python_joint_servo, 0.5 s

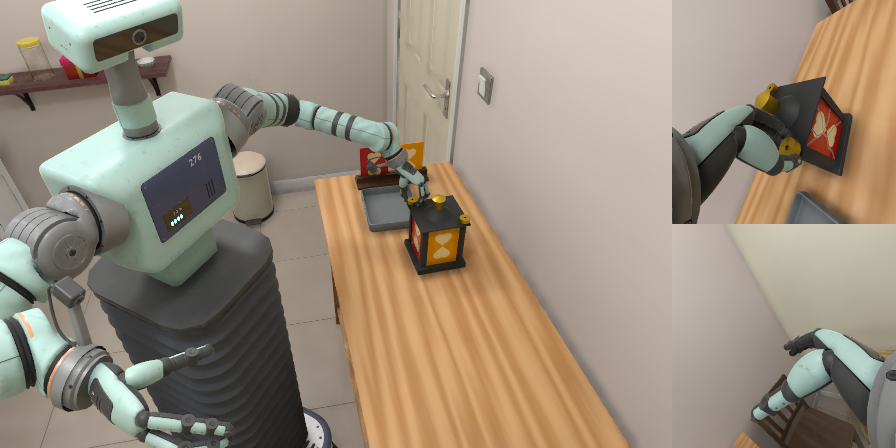R joints 3 77 25 127 -132 56 -86, 446 -340 581, 61 74 -27, 77 -63 1, 81, tips 13 -10 103, 18 89 104, 3 90 105. L joints -27 61 15 102 78 -54 15, 308 543 177, -1 0 -100, -100 -7 1, 21, tips 12 -23 104, 20 -56 105, 6 -57 105. Torso joints 427. Base. Camera 709 -501 1008, -41 65 -63, 87 49 -6
right.servo_j([0.048, 1.339, 0.432, 2.212, -2.296, 0.969, -1.502])
right.gripper.move(0.081)
right.move_thumb(0.013, -0.010, 0.103)
right.move_index(0.018, 0.089, 0.104)
right.move_middle(0.003, 0.090, 0.105)
left.servo_j([-0.466, 1.071, 0.257, 1.789, 1.360, -0.950, 0.256])
left.gripper.move(0.021)
left.move_thumb(0.012, -0.023, 0.104)
left.move_index(0.020, -0.056, 0.105)
left.move_middle(0.006, -0.057, 0.105)
torso.move(0.427)
base.move(0.000, 0.000, 0.000)

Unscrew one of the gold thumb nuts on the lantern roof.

left.servo_j([-0.298, 0.805, 0.248, 1.962, 0.813, -1.627, 1.481])
left.gripper.move(0.007)
left.move_thumb(0.014, -0.034, 0.101)
left.move_index(0.019, -0.050, 0.103)
left.move_middle(0.005, -0.051, 0.103)
